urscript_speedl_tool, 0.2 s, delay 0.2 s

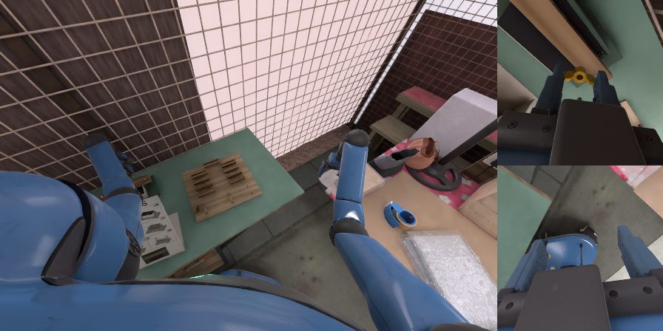R 370 677 440, 0 100 0, 97 0 -24, 94. L -575 730 475, 0 100 0, 34 0 94, 41. Base. Camera 879, 0 81 59, 100 0 0

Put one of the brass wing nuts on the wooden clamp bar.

speedl(in_tool([0.000, 0.000, 0.000, 0.00, 0.00, 0.00]), a=5) # right
rq_move(0) # right
speedl(in_tool([0.000, 0.000, 0.000, 0.00, 0.00, 0.00]), a=5) # left
rq_move(172) # left
set_base([-0.132, 0.132, 0.00])
